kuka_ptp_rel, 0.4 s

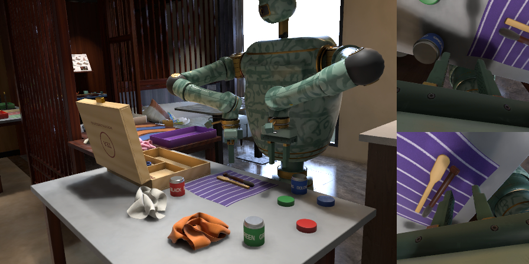R joints 86 20 -106 119 -137 94 -62, 326 -41 72, 0 1 -100, -69 -72 0, 31. L joints 98 42 -118 137 -134 85 -102, 303 162 96, 0 0 -100, 8 -100 0, 43. Torso joints 334. Base. Camera 1170 835 437, -61 -77 -21, -78 63 -5

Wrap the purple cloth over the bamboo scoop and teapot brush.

R: PTP_REL {A1 2.27, A2 1.57, A3 -3.66, A4 3.59, A5 0.47, A6 -3.25, A7 -10.47}
L: PTP_REL {A1 -2.14, A2 -3.74, A3 -0.15, A4 -1.14, A5 -1.93, A6 -0.27, A7 1.79}
L: GRIP(40.4)
